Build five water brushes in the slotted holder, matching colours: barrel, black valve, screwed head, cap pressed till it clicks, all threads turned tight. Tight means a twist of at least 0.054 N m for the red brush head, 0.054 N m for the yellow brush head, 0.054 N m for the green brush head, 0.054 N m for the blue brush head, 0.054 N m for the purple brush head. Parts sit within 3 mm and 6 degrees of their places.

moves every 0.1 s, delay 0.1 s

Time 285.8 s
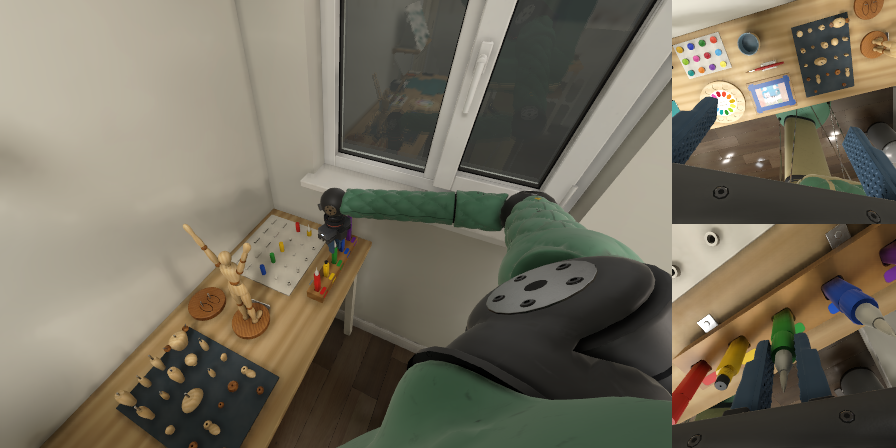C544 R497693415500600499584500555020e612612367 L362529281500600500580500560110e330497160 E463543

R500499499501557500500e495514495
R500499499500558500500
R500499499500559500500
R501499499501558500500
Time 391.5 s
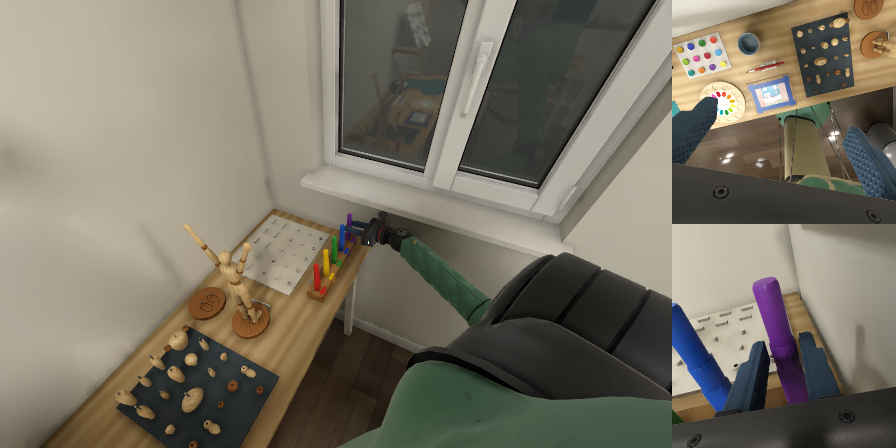C544 R509692446412514546546500589024e612664308 L361529281500600500580500560110e329497161 E463543

hold
hold
R500498498500502500500
R500498499501506500497
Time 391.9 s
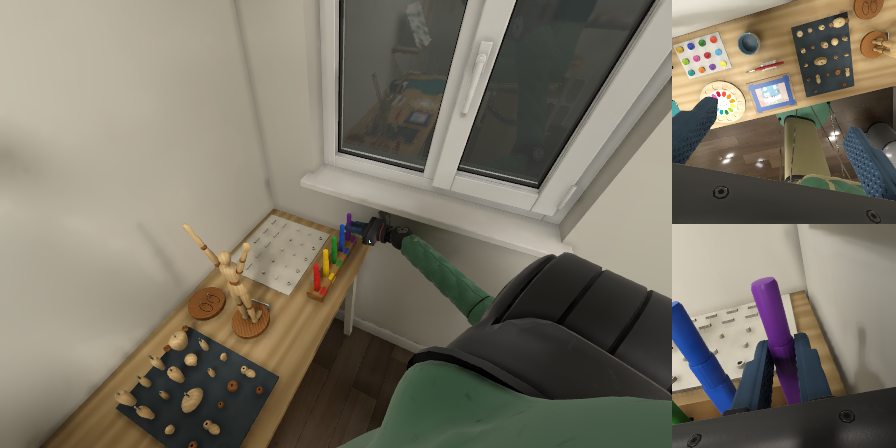C544 R509692446412514545545500589020e612664309 L361529281500600500580500560110e329497161 E463543

R501499500501512500500
R501499501500518500500
R501499501500523500500
R501498501500525500500
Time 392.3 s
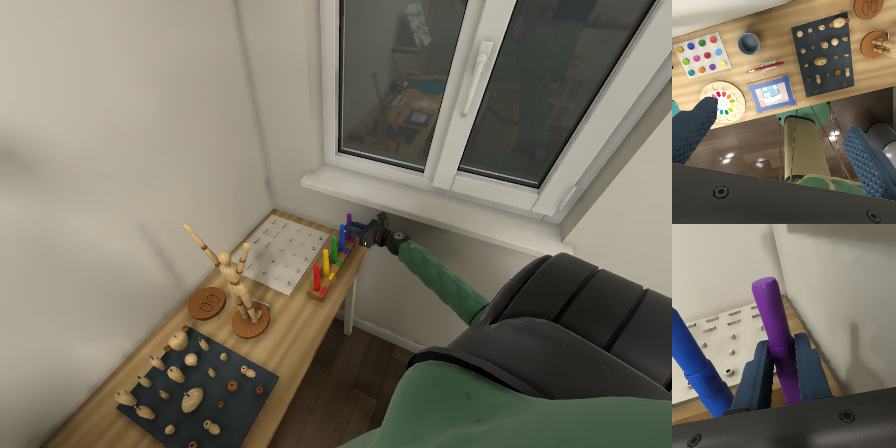C544 R509692446424514563564500577020e614665303 L361529281500600500580500560110e329497161 E463543

R501497500500524501500
R502498500500524501500e528466534
R503499500500523501500
R503500499499519500500e501490520
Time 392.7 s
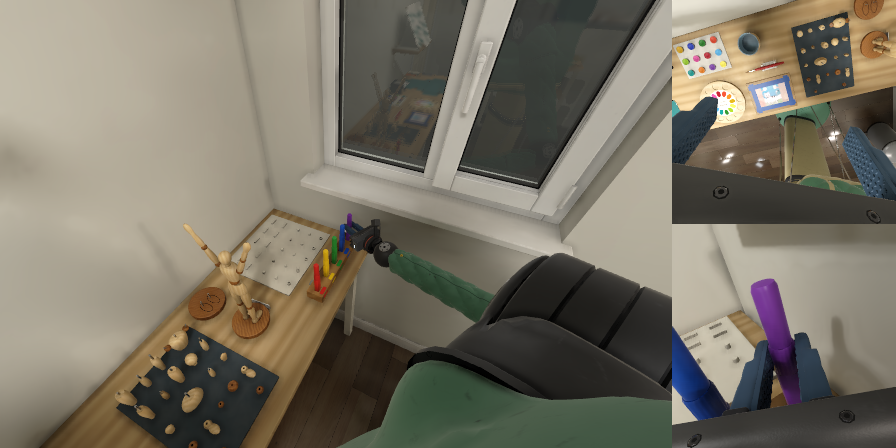C544 R510692447449513585586500551020e623655311 L361529282500600500580500560110e329497161 E463543

R502500498499513500510
R501499498499507500508
R501499498500503500500
hold
